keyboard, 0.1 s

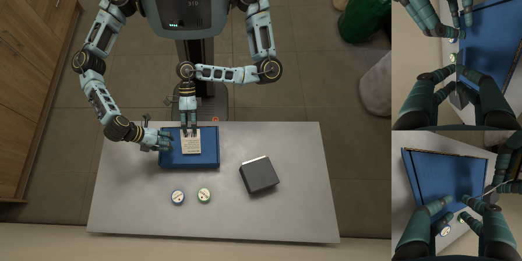R -169 824 273, 62 79 0, 79 -62 -1, 12, tips 19 -14 131, 19 14 131, -19 15 131, -19 -14 131. L -80 787 315, 1 65 -76, 0 76 65, 0, tips 19 5 130, 19 -7 130, -19 -7 131, -19 5 130. Base. Camera 966, -7 93 37, 100 7 0

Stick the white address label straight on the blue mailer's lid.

L> a1 s1
